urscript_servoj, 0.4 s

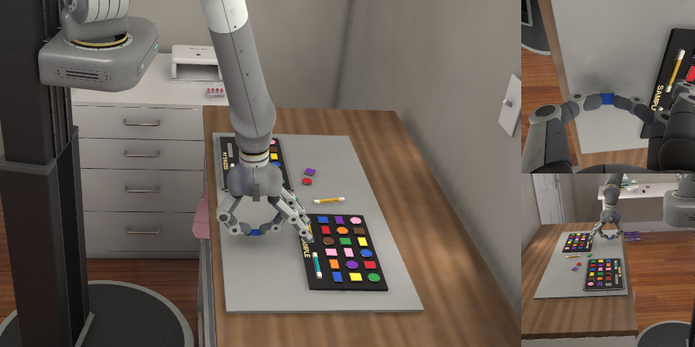R joints 47 48 17 120 -48 14 -4, 458 -223 40, 10 2 -100, 98 16 10, 16, tips 0 -22 158, 30 111 168, 0 17 160, -30 110 168. Torso joints 927. Base. Camera 517 -1406 899, -4 86 -52, 99 10 8
servoj([0.8122, 0.8428, 0.2906, 2.1004, -0.8459, 0.2423, -0.0738])
rq_move(228)
set_thumb([0.000, -0.022, 0.158])
set_index([0.030, 0.111, 0.168])
set_middle([0.000, 0.017, 0.160])
set_ring([-0.030, 0.110, 0.168])
set_torso([0.927])
set_base([0.000, 0.000, 0.0000])

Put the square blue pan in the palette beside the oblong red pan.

servoj([0.4755, 0.7698, 0.1246, 2.2621, -0.7659, 0.0606, 0.1751])
rq_move(253)
set_thumb([0.000, -0.019, 0.157])
set_index([0.030, 0.108, 0.169])
set_middle([0.000, 0.014, 0.158])
set_ring([-0.030, 0.108, 0.169])
set_base([0.000, 0.000, 0.0002])
